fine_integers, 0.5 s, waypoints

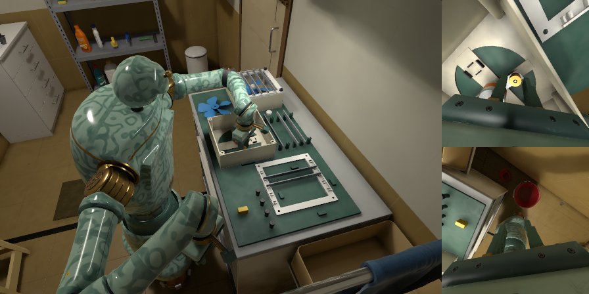R 391 -340 995, 0 0 -100, -41 -91 0, 38. L 452 162 869, 0 0 -100, -47 -88 0, 32. Base. Camera 488 -575 1659, -12 67 -73, 99 14 -4
39054,-33961,99535,30703,-6511,74,3778,45169,16174,86883,-30437,7665,37,3169,0,0,0

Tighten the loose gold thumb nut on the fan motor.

39057,-33950,99546,30704,-6510,76,3778,45246,16153,86939,-29747,-9978,-2,3169,-85,-27,0
